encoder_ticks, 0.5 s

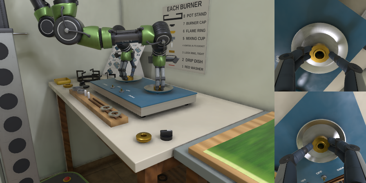R joints 38 -2 95 40 -89 96, 422 -395 903, -1 0 -100, -67 -74 0, 37, tips 0 -27 144, 12 27 147, -12 27 146. L joints -49 16 72 -36 -70 -113, 472 -128 903, 0 0 -100, 98 19 0, 45, tips 0 31 145, 12 -30 146, -12 -32 146. Torso joints 782. Base. Camera -264 -991 1131, 65 71 -27, 73 -69 -3
2475,2027,3125,2499,1033,3136,37,0,-27,144,12,27,147,-12,27,146,1495,2234,2868,1634,1254,762,45,0,31,145,12,-30,146,-12,-32,146,782,0,0,2048

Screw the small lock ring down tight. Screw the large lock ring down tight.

2433,1950,3204,2359,1332,3577,22,0,4,130,12,0,137,-12,1,137,1539,2179,2944,1855,1447,305,30,0,-2,132,12,-4,138,-12,-4,138,783,0,0,2048
